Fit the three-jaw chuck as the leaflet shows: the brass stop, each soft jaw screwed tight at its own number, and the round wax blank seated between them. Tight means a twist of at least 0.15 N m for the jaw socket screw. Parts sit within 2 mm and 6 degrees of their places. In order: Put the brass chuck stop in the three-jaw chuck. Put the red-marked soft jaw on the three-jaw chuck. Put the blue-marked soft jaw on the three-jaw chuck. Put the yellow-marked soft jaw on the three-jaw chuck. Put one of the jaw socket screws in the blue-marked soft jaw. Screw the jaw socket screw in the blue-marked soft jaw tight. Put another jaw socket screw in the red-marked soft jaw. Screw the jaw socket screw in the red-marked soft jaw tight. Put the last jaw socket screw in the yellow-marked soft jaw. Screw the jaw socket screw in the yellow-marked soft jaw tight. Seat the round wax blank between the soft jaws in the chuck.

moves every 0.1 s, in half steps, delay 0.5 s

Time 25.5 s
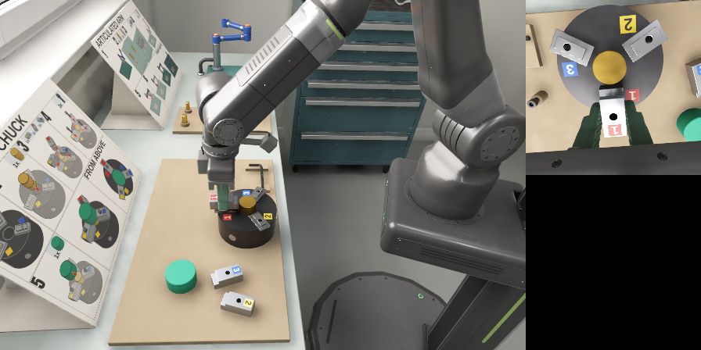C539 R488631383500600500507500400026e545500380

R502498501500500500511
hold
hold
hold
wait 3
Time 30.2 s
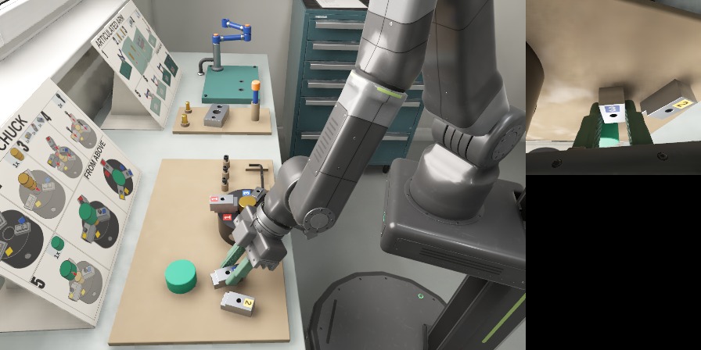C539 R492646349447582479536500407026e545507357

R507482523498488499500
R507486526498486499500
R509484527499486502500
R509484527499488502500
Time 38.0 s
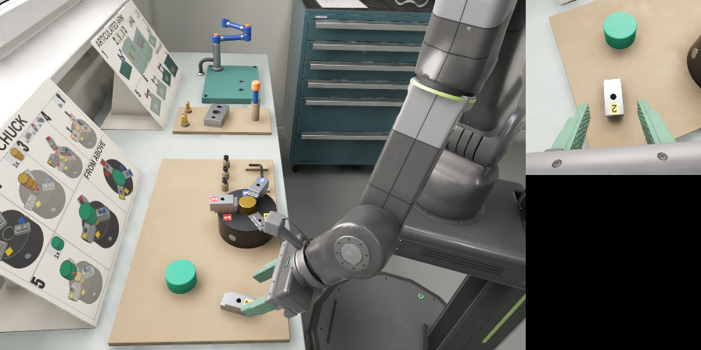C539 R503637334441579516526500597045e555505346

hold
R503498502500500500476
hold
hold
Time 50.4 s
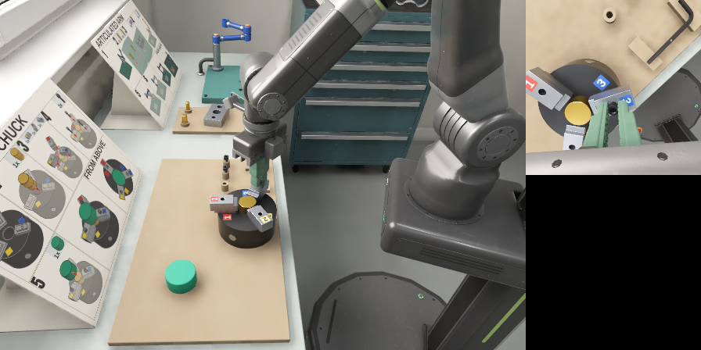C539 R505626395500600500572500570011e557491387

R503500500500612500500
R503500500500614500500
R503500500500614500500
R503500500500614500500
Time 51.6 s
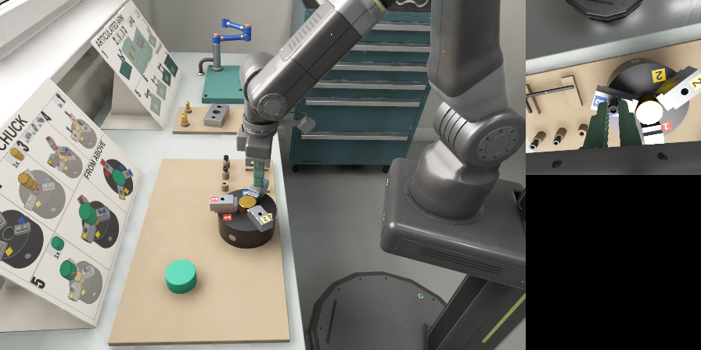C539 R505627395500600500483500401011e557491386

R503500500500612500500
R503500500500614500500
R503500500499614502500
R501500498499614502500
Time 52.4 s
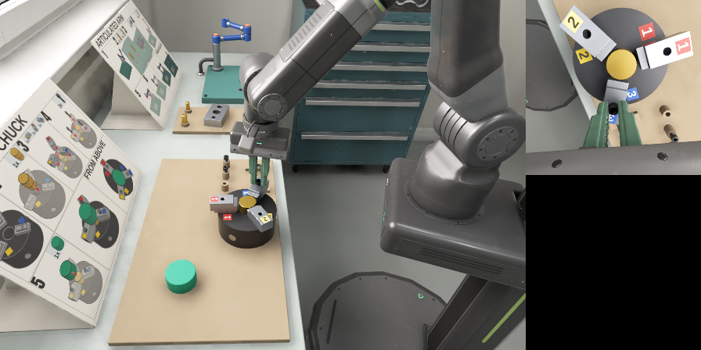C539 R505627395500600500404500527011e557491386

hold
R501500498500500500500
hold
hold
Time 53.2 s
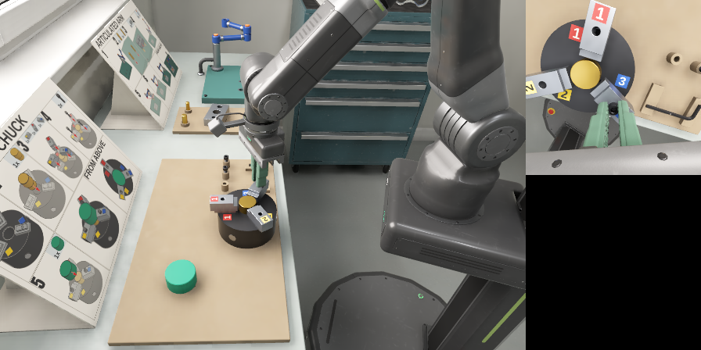C539 R505627395500600500455500589011e557491386

R502500501500492500500
R502498501500456500500
R502498501500416500500
R502498501500394500500
R502500501498390499500
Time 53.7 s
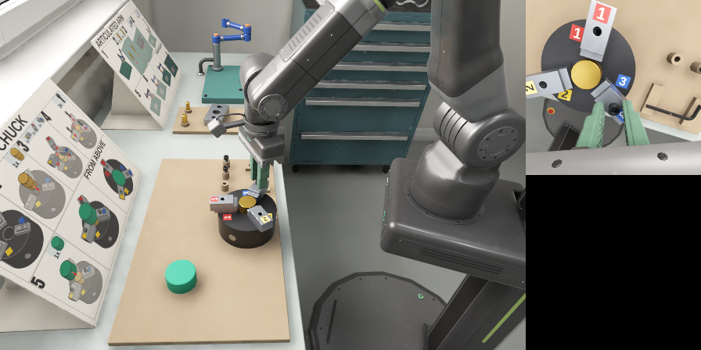C539 R505627395500600500454500589021e557491386

R502500501498392499500
R502500501500392500500
R503498500500390500500
R503498500500390500500
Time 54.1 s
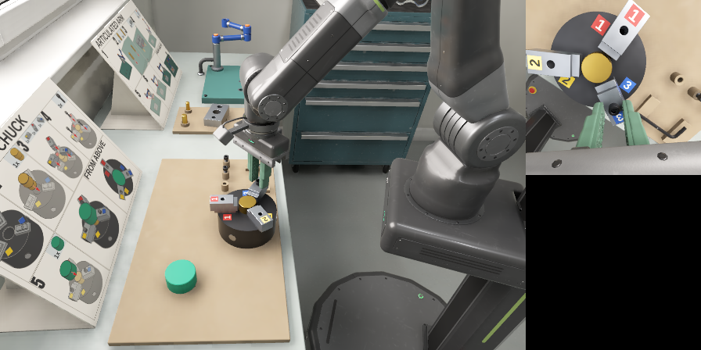C539 R505627395500600501422500563021e557491386

R500498500500392500500
R502500501500392500500
R502500501500392500500
R502498501500390500500
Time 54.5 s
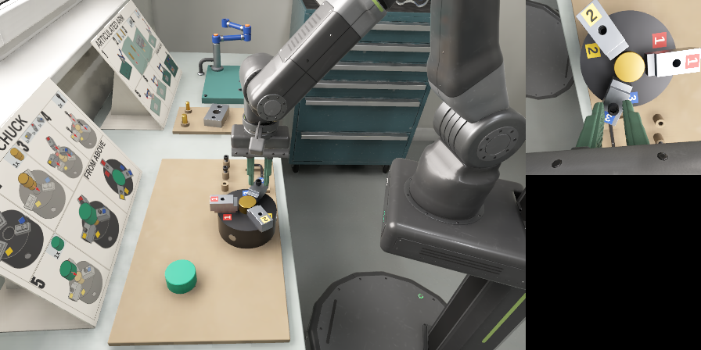C539 R505627395500600500401500488021e557491386

R502498501500390500500
R503498500500392500500
R503500500500392500500
R500500500500390500500
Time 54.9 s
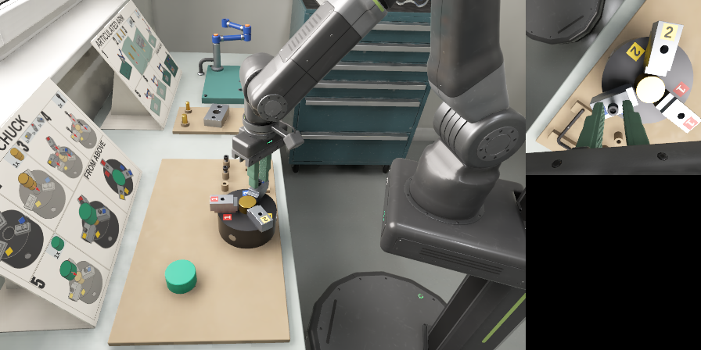C539 R505627395500600500440500420021e557491386

R502500501500390500500
R502498501500392500500
R503498500500392500500
R503498500500392500500
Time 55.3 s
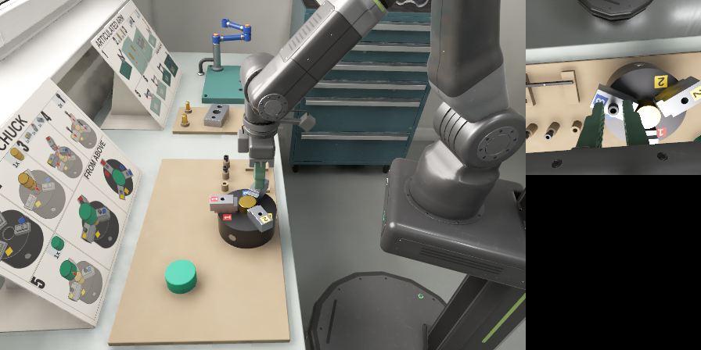C539 R505627395500600500516500401021e557491386

R502500501500390500500
R502500501500390500500
R502498501500392500500
R503498500500392500500
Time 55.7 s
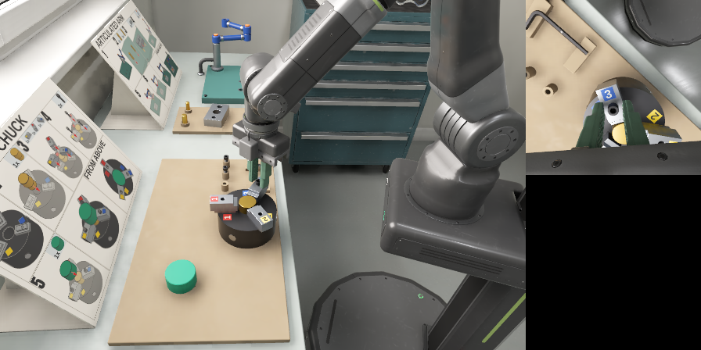C539 R505627395500600500582500443021e557491387

R500498500500390500500
R502500501500398500500
R502500501500436500500
hold
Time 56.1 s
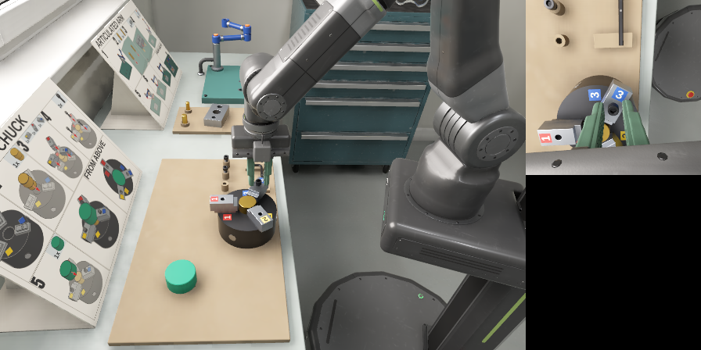C539 R505627395500600500598500521021e557491387

R503498500499496502500
R503498500499500502479
hold
hold
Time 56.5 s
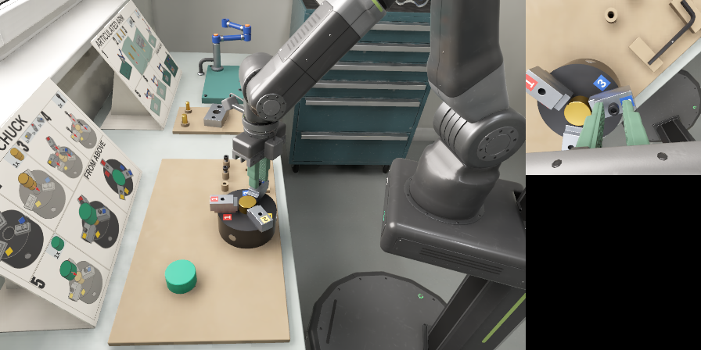C539 R505627395500600500558500582021e557492386

hold
hold
hold
R500500500500508500500
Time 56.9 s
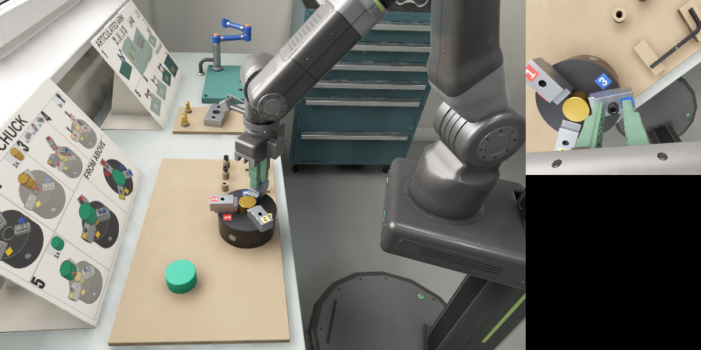C539 R506627395500600500554500584021e557491387

R500500500500544500500
R500500500500586500500
R502500501500606500500
R502500501500610500500
R502500501500610500500
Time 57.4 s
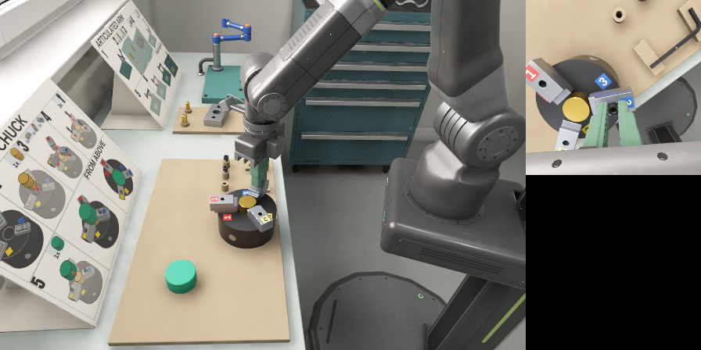C539 R505627395500600500555500584011e557491387

R502500501500610500500
R502500501500610500500
R502500501500610500500
R502500501500608500500
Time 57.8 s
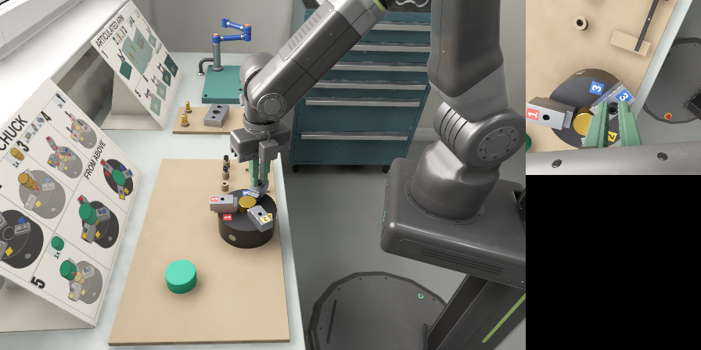C539 R505627395500600500593500536011e557491387

R503500500500608500500
R503500500500610500500
R503500500500610500500
R503500500500610500500
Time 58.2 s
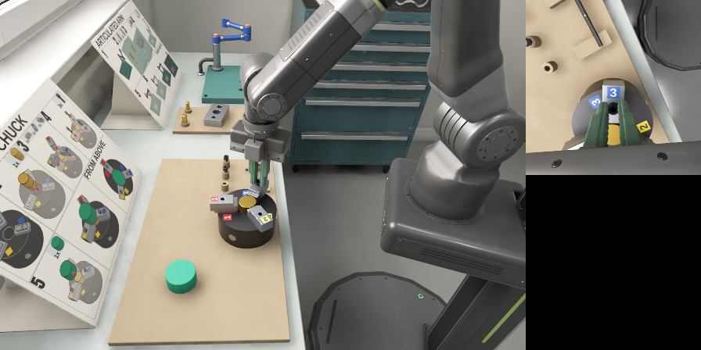C539 R505627395500600500590500457011e557491387

R503500500500610500500
R503500500498610499500
R503500500498610499500
R503500500500610500500
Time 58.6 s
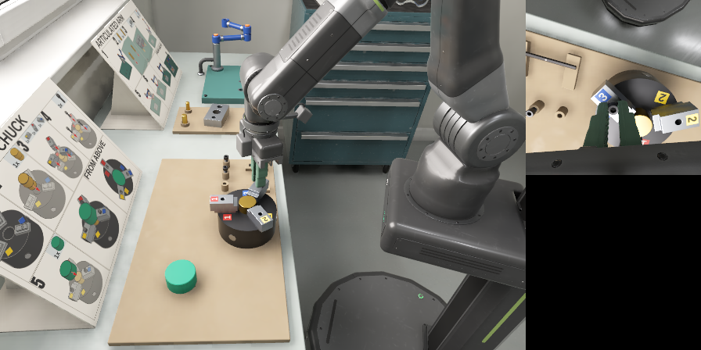C539 R505627395500600500532500405011e557491386

R503500500500610500500
R503500500500610500500
R503500500500610500500
R501500498499610502500
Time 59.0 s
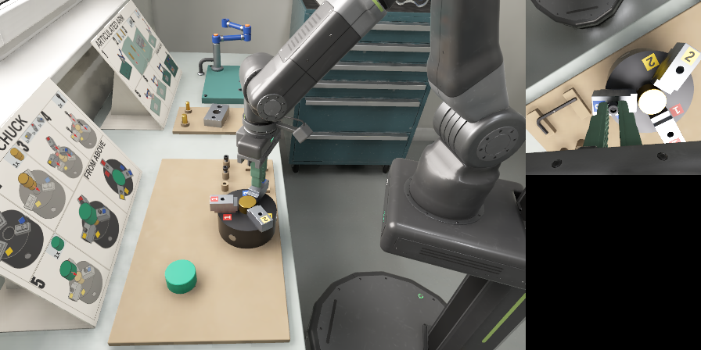C539 R505627395500600500453500412011e557491386

R501500498499610502500
R501500498500610500500
R501500498500610500500
R501500498500610500500
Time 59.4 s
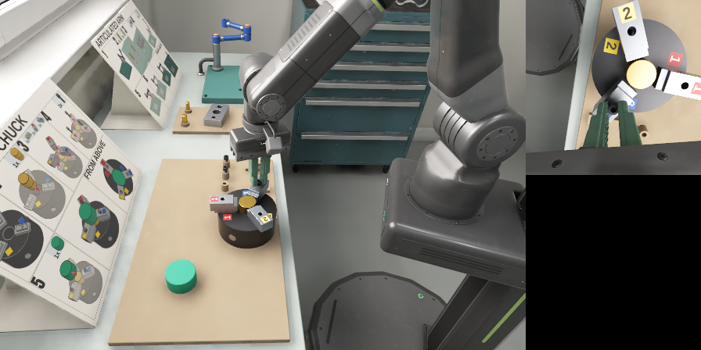C539 R505627395500600500404500474011e556492387

R501500498500602500500
R501500498500564500500
hold
R501500498499504502500
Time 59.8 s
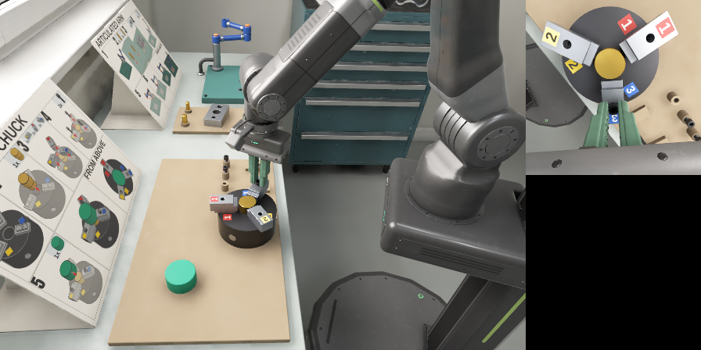C539 R505627395500600500415500552011e556492387

hold
hold
R501500498500498500510
hold
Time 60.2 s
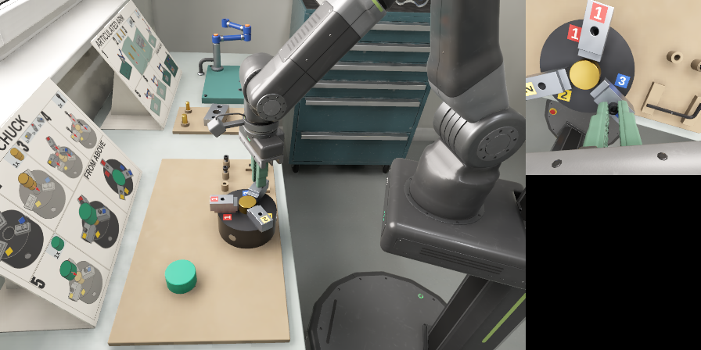C539 R506627395501600500458500591011e556492387

hold
hold
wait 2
R502500501500492500500
R502500501500456500500
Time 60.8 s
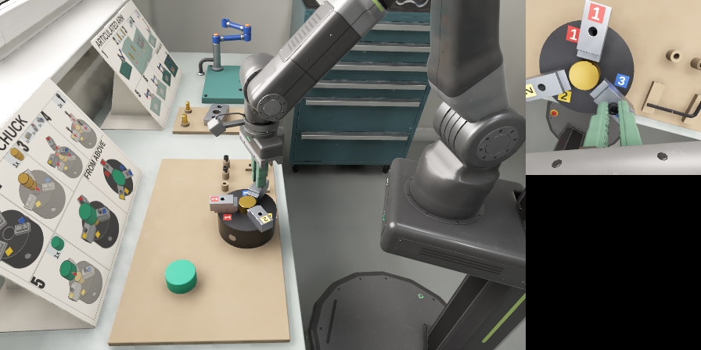C539 R506627395500600500458500591011e557491386

R502498501500416500500
R502498501500394500500
R502498501500390500500
R502500501500390500500
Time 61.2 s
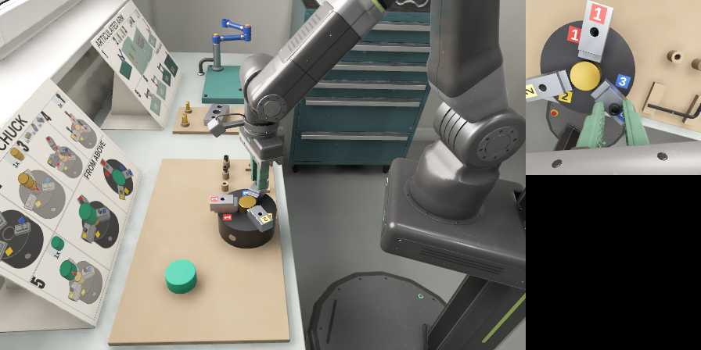C539 R505627395500600500458500591021e556492386

R502500501500392500500
R503498500500392500500
R501498498500390500500
R500498500500390500500
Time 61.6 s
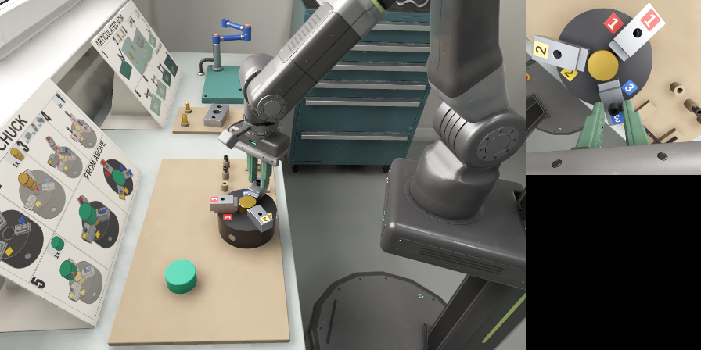C539 R505627395500600500413500549021e556492386

R502500501498392499500
R502500501498392499500
R502500501500392500500
R502498501500390500500
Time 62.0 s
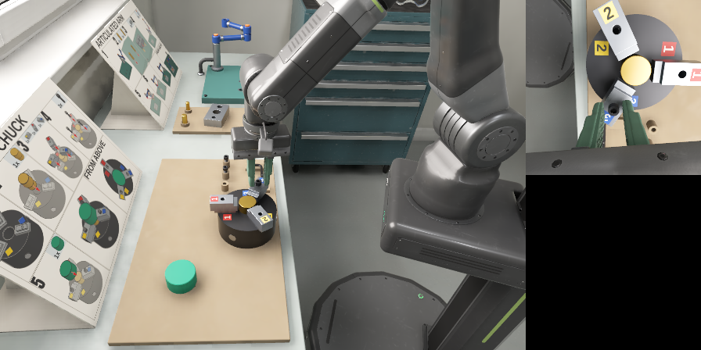C539 R506627395500600501404500472021e556492386

R503498500500390500500
R503498500500392500500
R502500501500392500500
R502500501500390500500
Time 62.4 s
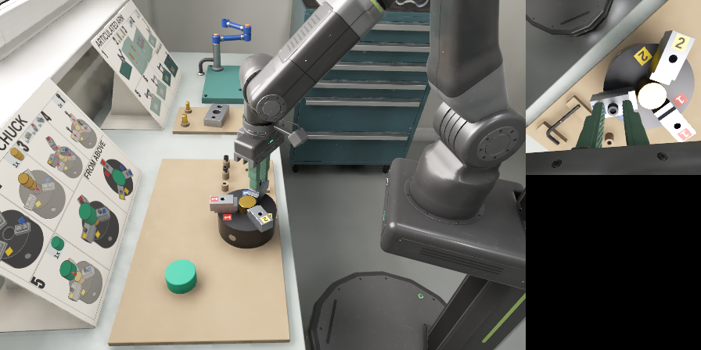C539 R505627395500600500454500411021e556492386

R502498501500390500500
R503498500500392500500
R502498501500392500500
R502500501500392500500
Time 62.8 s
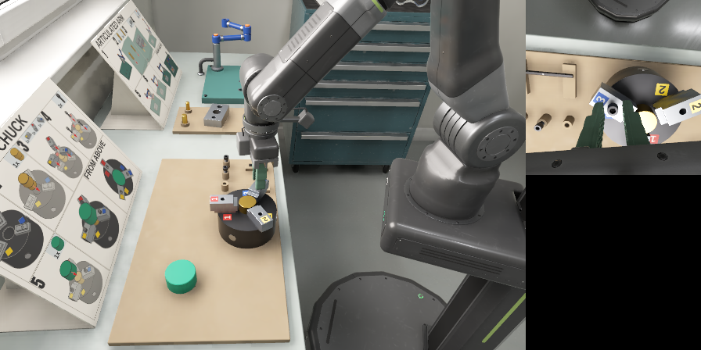C539 R505627395500600500532500405021e556492386

R502500501500392500500
R503500500500390500500
R501498498500390500500
R500498500500392500500
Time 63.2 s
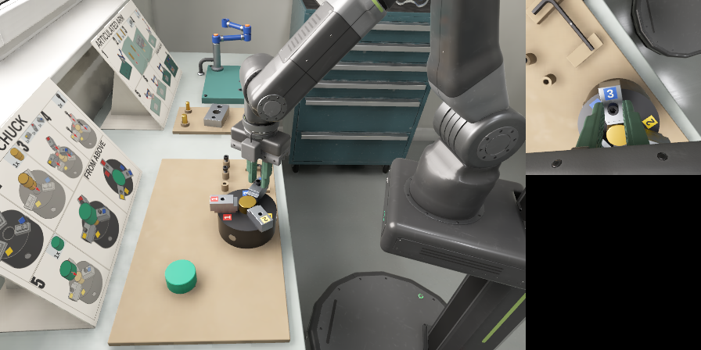C539 R505627395500600500591500458021e556492386

R502498501500398500500
R502500501500436500500
R502498501499476502500
hold
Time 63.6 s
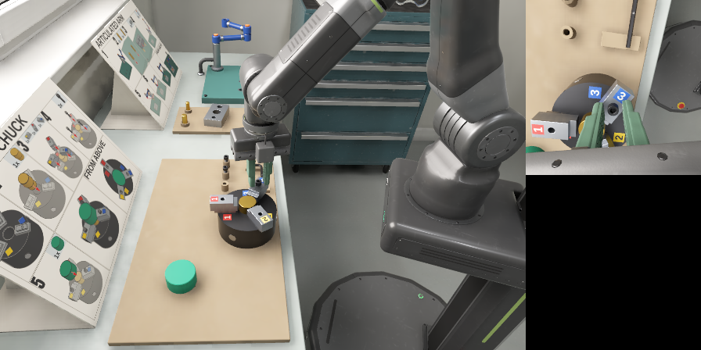C539 R506627395500600500593500536021e556492386

R503498500500500500479
R503500500
hold
hold
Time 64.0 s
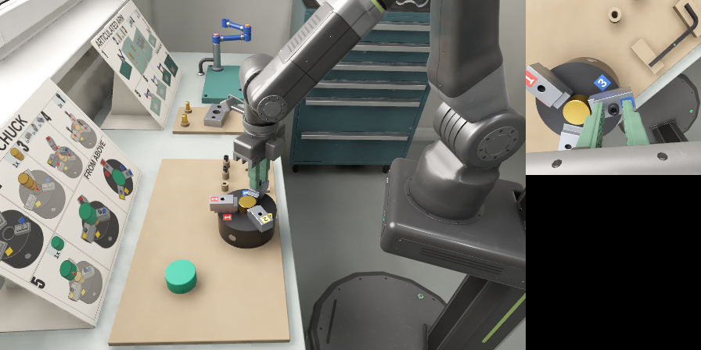C539 R505627395500600500558499582021e556492386

hold
hold
R500498500500508500500
R500498500500546500500
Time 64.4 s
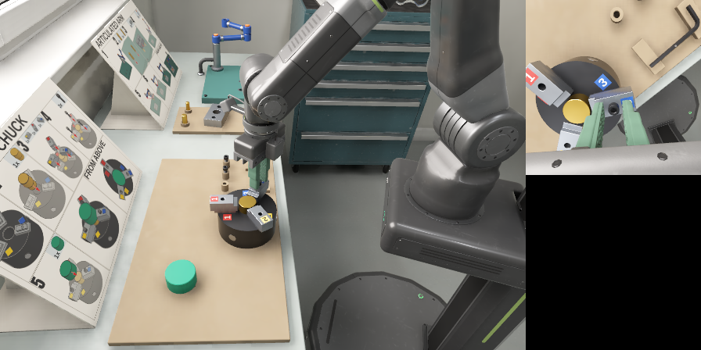C539 R505627395500600500557500582021e556492386

R500498500500586500500
R502498501499604502500
R502498501499608502500
R502498501500610500500
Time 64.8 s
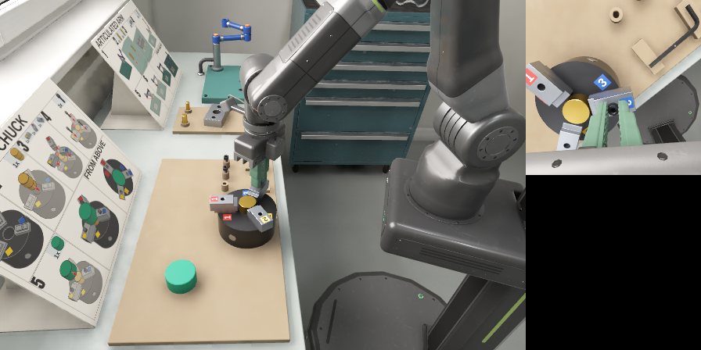C539 R505627395500600500558500582012e556492386

R502500501501610498500
R502500501500608500500
R503500500500608500500
R502500501500610500500
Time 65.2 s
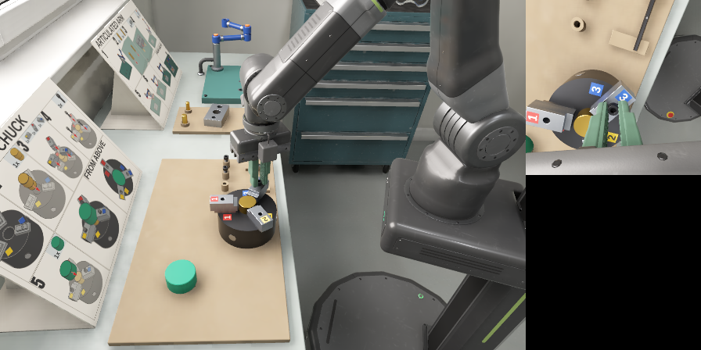C539 R505627395500600500594500533012e556492387

R503500500500610500500
R503500500500610500500
R503500500500608500500
R503500500500608500500
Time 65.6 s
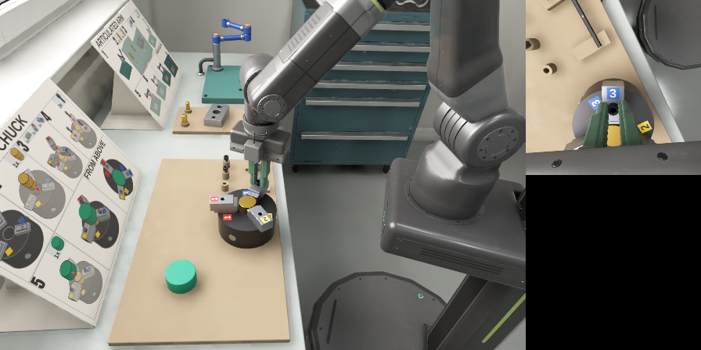C539 R505627395500600500589500455012e556492386

R503500500500610500500
R503500500500610500500
R503500500500610500500
R503500500500608500500
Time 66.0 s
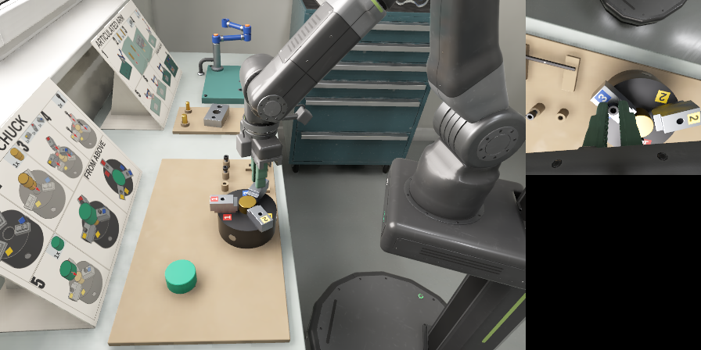C539 R505627395500600500529500404012e556492386

R503500500500608500500
R503500500500610500500
R503500500499610502500
R501500498499610502500
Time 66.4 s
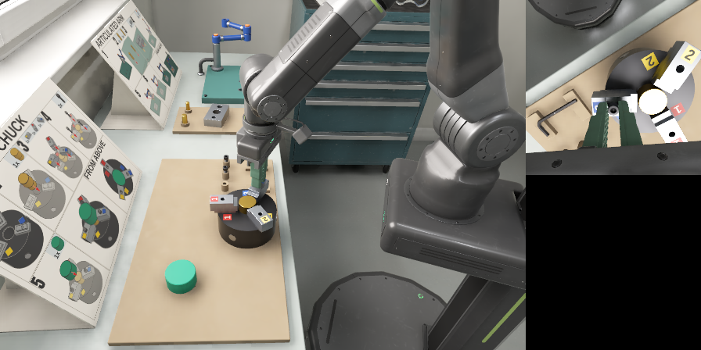C539 R505627395500600500451500413012e556492386

R501500498500610500500
R501500498500608500500
R501500498500608500500
R501500498499610502500
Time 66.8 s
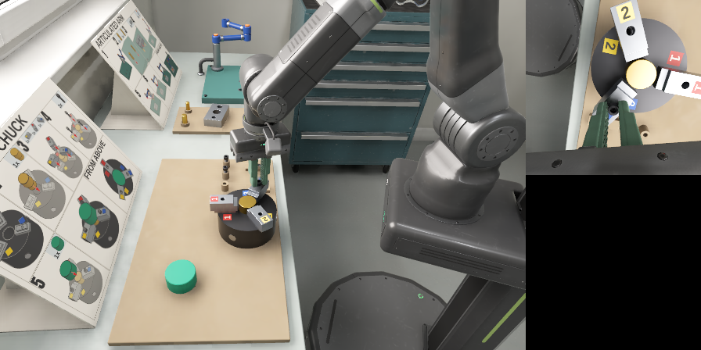C539 R505627395500600500403500475012e556492386

R501500498499602502500
R501500498499564502500
R501500498500524500500
hold
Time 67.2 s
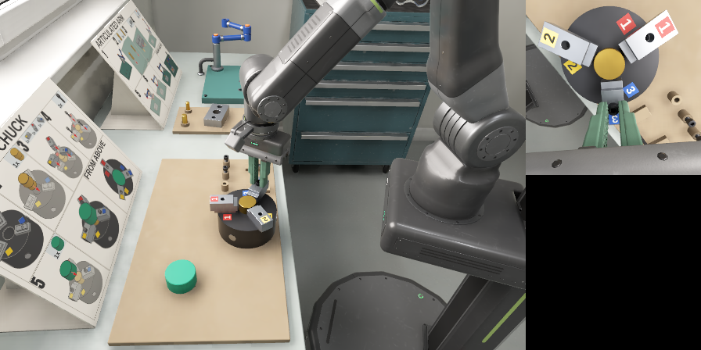C539 R505627395500600501415500553012e556492386

hold
R503498500500500500500
hold
hold
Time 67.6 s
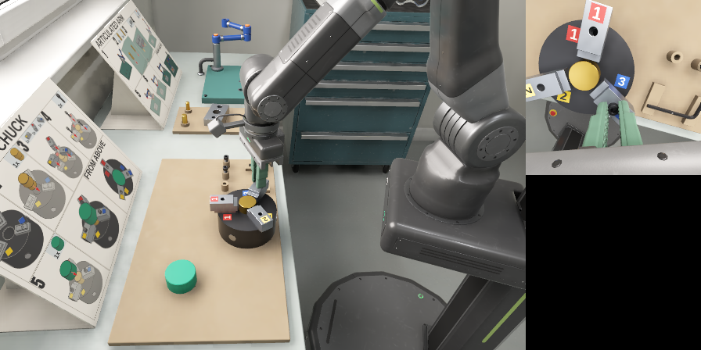C539 R505627395500600500459500591012e556492386

hold
R503498500500500500500
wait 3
R503498500500498500510
hold
R503498500500500500500
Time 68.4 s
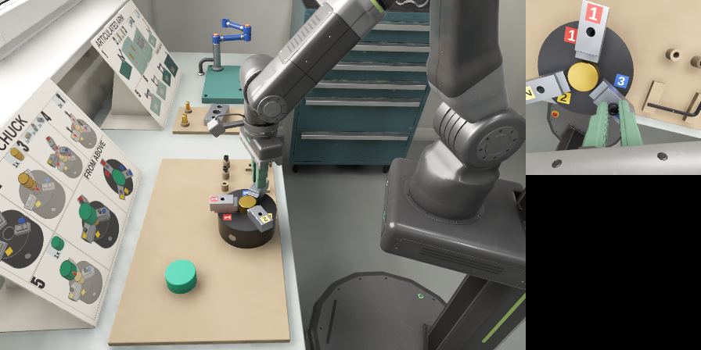C539 R505627395500600500461500592012e556492386

hold
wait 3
R500500500499470502500
R500500500499426502500
R502500501500398500500
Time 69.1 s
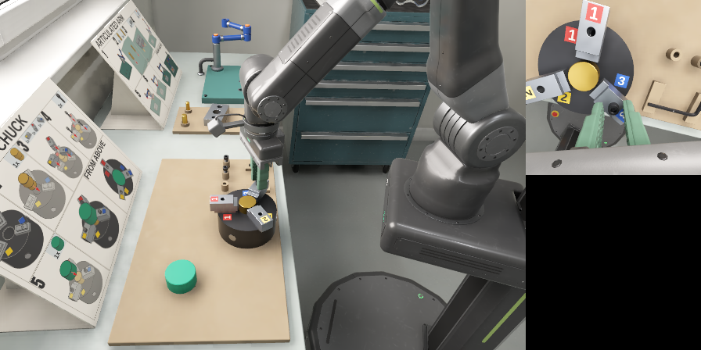C539 R506627395500600501460500592022e556492386

R502498501500392500500
R502498501500392500500
R502498501500392500500
R503500500500390500500
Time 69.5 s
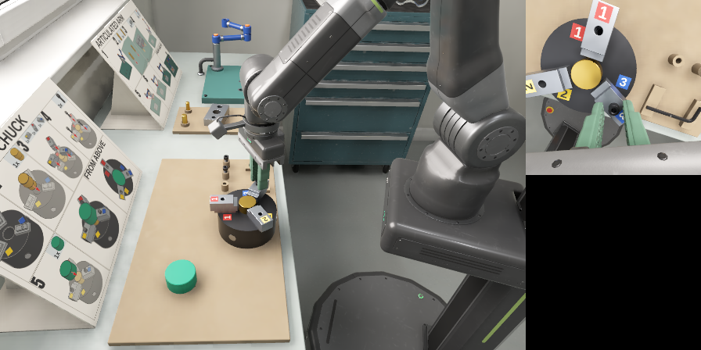C539 R505627395500600500446500584022e556492386

R503500500500390500500
R502500501500392500500
R500498500500392500500
R500498500500390500500
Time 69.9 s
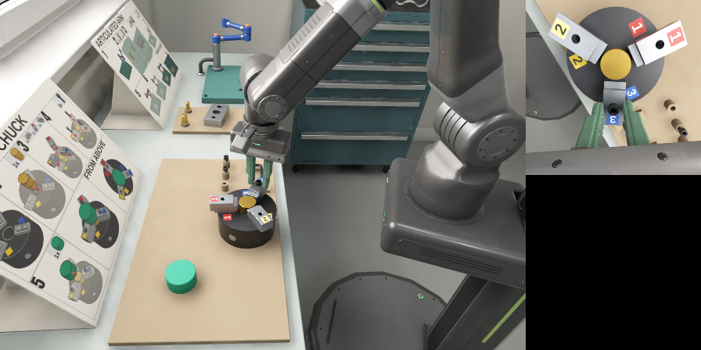C539 R505627395500600500402500521022e556492386

R503498500500390500500
R502500501500392500500
R502500501500392500500
R502498501500392500500
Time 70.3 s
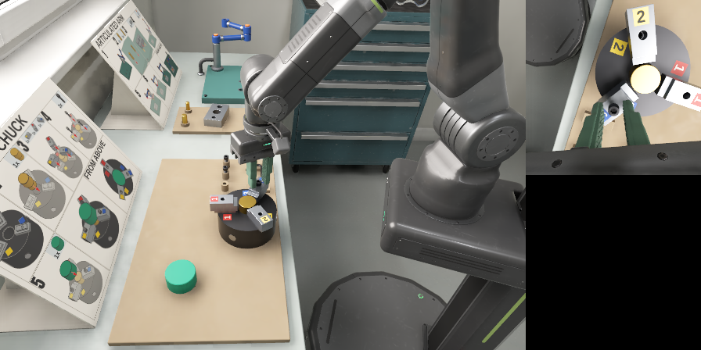C539 R505628395500600500417500444022e556492386

R503498500500390500500
R503498500500390500500
R502500501500392500500
R502500501500392500500
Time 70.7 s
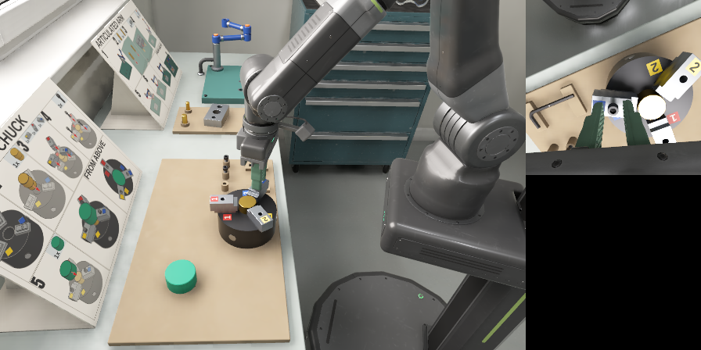C539 R505628395500600500483500401022e556492386

R502500501500390500500
R502498501502390501500
R502498501502392501500
R503498500500392500500
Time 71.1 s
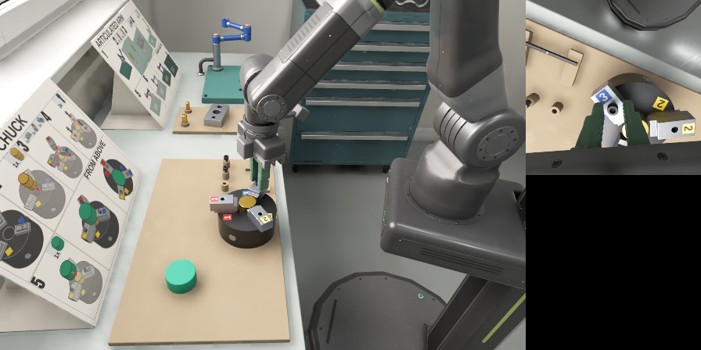C539 R505627395500600500560500420022e556492387

R501500498500390500500
R500500500500390500500
R502498501500392500500
R502498501500420500500
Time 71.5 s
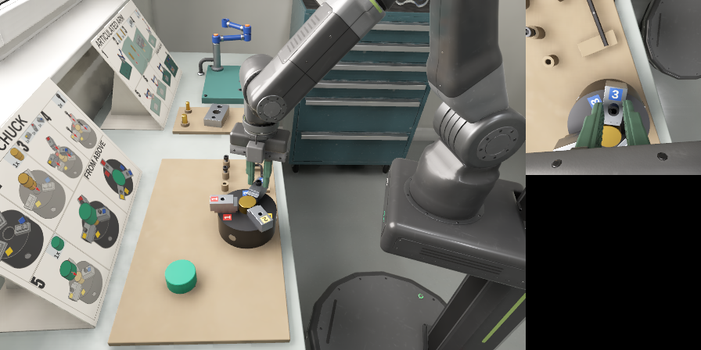C539 R505627395500600500599500488022e556492386

R503498500500462500500
hold
R502500501499500502478
R502500501
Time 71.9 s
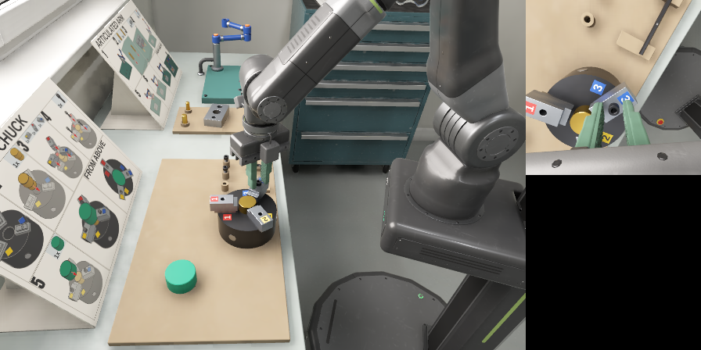C539 R505628395500600500578500563022e556492386

hold
hold
hold
R503498500500528500500
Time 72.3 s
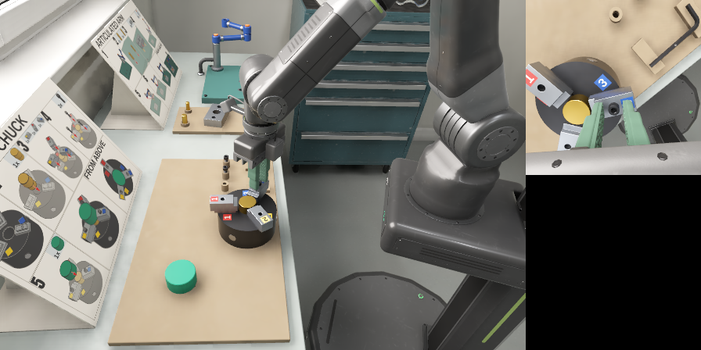C539 R505627395500600500558500581022e556492386

R503498500500572500500
R503498500500600500500
R503498500500608500500
R503498500498608499500
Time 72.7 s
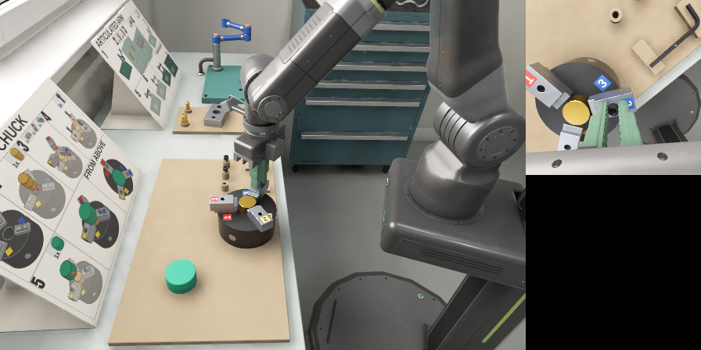C539 R505628395500600500558500581012e556492386

R503498500498608499500
R503498500500608500500
R503498500500608500500
R503498500500610500500
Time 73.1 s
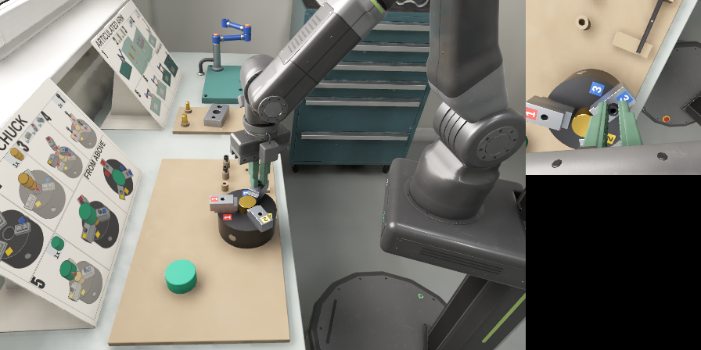C539 R505628395500600500592500540012e556492386

R503498500500610500500
R503498500500608500500
R503498500500608500500
R503498500500608500500
